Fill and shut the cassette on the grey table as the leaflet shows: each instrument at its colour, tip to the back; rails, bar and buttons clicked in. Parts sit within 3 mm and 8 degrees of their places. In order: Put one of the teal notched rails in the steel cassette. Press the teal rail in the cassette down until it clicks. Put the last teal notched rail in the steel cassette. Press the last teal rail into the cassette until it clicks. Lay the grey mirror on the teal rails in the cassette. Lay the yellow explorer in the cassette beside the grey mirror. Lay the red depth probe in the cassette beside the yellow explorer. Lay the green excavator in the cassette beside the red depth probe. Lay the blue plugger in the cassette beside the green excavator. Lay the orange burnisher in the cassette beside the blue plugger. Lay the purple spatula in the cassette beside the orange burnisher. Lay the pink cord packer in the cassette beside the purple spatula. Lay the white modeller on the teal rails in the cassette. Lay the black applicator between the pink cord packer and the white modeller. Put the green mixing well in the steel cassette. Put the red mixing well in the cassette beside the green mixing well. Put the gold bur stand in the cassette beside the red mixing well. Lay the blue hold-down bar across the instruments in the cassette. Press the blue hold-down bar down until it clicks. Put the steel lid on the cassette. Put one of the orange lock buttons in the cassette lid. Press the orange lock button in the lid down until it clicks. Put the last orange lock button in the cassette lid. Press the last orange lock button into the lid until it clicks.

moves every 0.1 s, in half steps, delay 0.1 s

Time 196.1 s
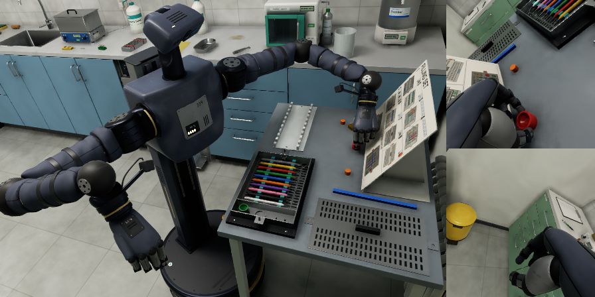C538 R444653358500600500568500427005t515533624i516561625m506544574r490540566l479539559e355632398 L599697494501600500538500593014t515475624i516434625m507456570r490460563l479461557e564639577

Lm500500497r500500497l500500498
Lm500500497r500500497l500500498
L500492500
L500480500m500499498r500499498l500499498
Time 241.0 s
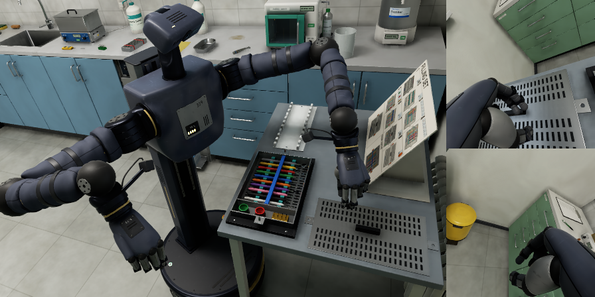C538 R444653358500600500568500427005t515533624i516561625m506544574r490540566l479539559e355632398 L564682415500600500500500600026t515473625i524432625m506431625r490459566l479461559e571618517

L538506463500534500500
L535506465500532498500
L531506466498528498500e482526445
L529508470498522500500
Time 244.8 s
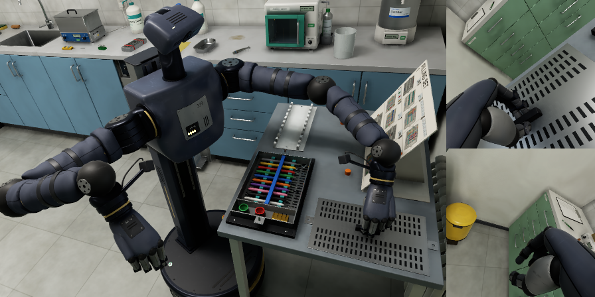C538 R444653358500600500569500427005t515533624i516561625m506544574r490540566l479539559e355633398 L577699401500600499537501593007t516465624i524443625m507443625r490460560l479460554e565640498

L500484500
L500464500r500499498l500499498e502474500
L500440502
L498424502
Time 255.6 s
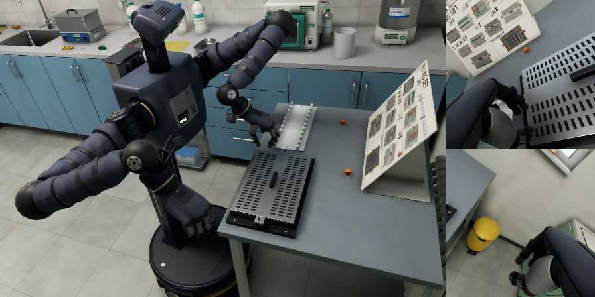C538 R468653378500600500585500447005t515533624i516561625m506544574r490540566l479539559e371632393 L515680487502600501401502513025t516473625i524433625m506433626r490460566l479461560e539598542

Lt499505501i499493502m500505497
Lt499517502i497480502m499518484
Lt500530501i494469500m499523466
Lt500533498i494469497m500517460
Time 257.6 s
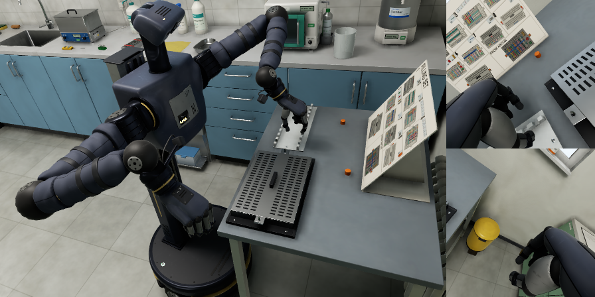C538 R468653378500600500585500448005t515533624i516561625m506544574r490540566l479539559e371632393 L547681505501600500410501544022t515479625i515426625m506457574r490460566l479461560e540610593

L590504551500532500500t500496499i500506499m500500499l500500499e464556582
L590504551500530498500t500500499i499500500m500499500l500500499
L590504551500530498500t500493499i500506499m500500499r500500499
L590504551500530500500t501488498i501511498m500500497r500500497l500500497
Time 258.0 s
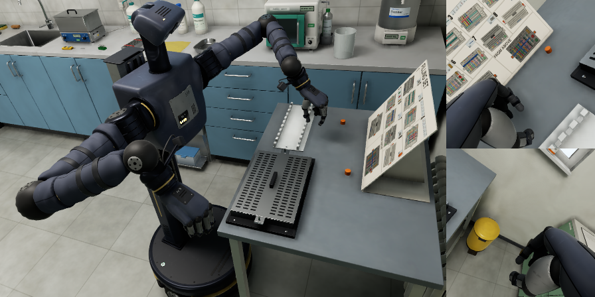C538 R468653378500600500585500448005t515533624i516561625m506544574r490540566l479539559e371632393 L567682517500600500423500564018t515476624i515431625m506457574r490460566l479461559e533622611

L590506551500530500500t500498500i500503500m500500501r500501500l501500500
L584508549500530500500t500504501i500496501r500500501l500500501
L577508543500528500500i499492502m500500502
L566510536500520498500l500500501
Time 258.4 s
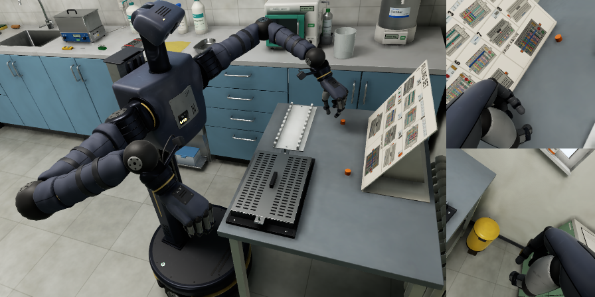C538 R468653378500600500585500448005t515533624i516561625m506544574r490540566l479539559e371632393 L586684528499600500439500579012t515472623i516434625m506457574r490460565l479461559e531625615

L551512528500514498500
L534512519e510498487
L521512511
L507506505
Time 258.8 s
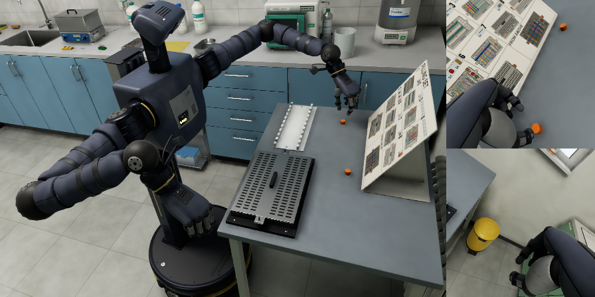C538 R468653378500600500585500448005t515533624i516561625m506544574r490540566l479539559e371633393 L599687535500600500448500586018t515477624i515430626m506457574r490460566l479461559e533626612

hold
hold
L500500500
L500504500
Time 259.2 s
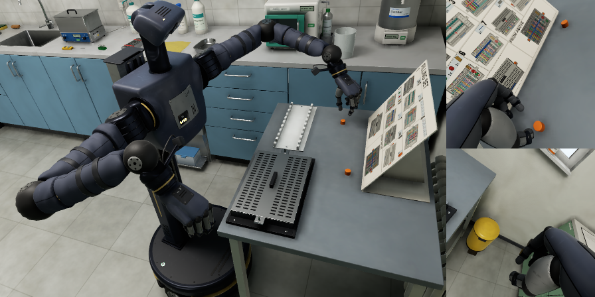C538 R468653378500600500585500448005t515533624i516561625m506544574r490540566l479539559e371633393 L599687535500600500448500586018t515477624i515430626m506457574r490460566l479461559e533626612

L498516502502502500500
L495528503
L495534503
L497532504
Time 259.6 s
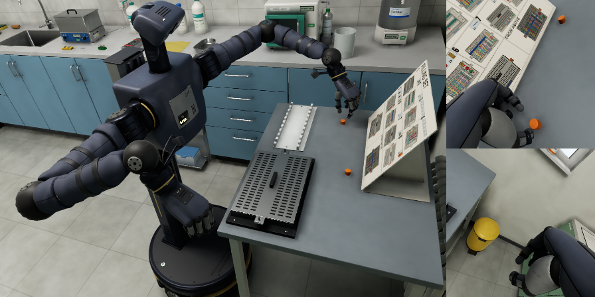C538 R468653378500600500585500448005t515533624i516561625m506544574r490540566l479539559e371633393 L599691535500600501449499586018t515477624i515430626m506457574r490460566l479461559e533627612

L498530502
L500526500
L500524500
L500516500
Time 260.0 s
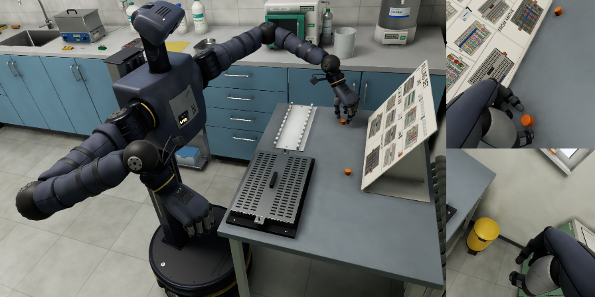C538 R468653378500600500585500448005t515533624i516561625m506544574r490540566l479539559e371633393 L598698536500600500449500586018t515477624i515430626m506457574r490460566l479461560e534629611

L500508500
L500502500
hold
Lt500495500i500507500
hold
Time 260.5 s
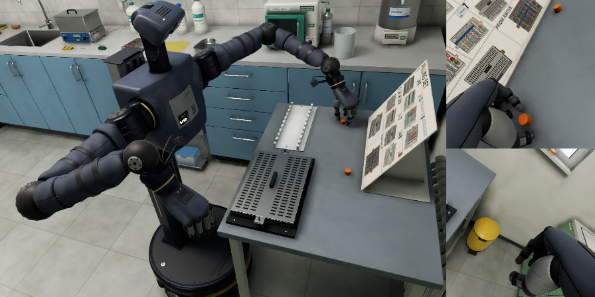C538 R468653378500600500585500448005t515533624i516561625m506544574r490540566l479539559e371633393 L598700536500600500449500586017t515476624i515431626m506457574r490460566l479461559e534630611

Lt500495500i500507499
Lt500496500i501507499
Lt500496500i501506500
Lt500496500i500504500
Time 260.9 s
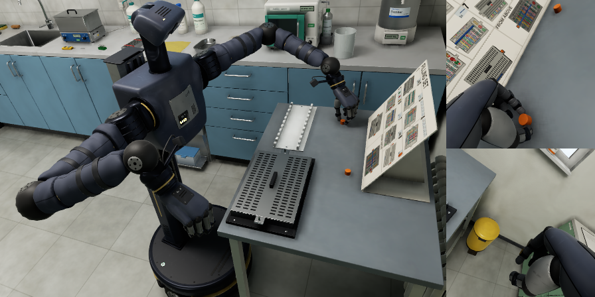C538 R468653378500600500585500448005t515533624i516561625m506544574r490540566l479539559e371633393 L598700536500600500449500586008t515471624i516439625m506457574r490460566l479461560e534630611

Lt500499500i500501500
Lt500495498i500505498m500500499r500500499l500500499
Lt501493498i501506498m500500497r500500497l501500497
Lt500491498i501508498
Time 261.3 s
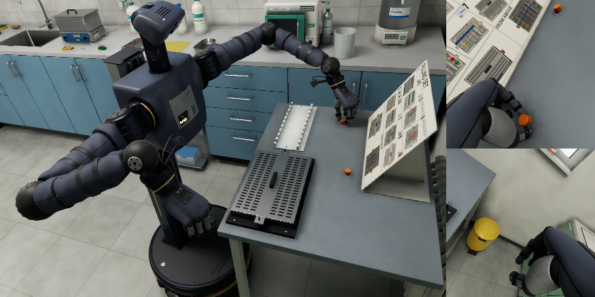C538 R468653378500600500585500448005t515533624i516561625m506544574r490540566l479539559e371633393 L598700536500600500449500586006t515470624i516440625m506457574r490460565l479461559e534630611

Lm500500497r500500497
Lm500500497r500500497l500500498
Lt501493498m500500497l500500498
L500496500m500500497r500500497l500500498
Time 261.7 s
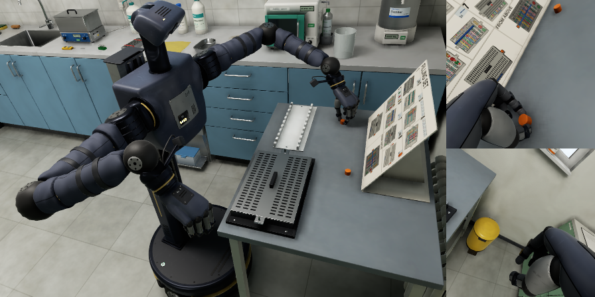C538 R468653378500600500585500448005t515533624i516561625m506544574r490540566l479539559e371633393 L598700536500600500449500586005t515469624i516441626m507456570r490460562l479461556e534630611

L500486500m500500497r500499497l501499498
L500470500
L498454500m500500497l500499498e493484507
L494446497
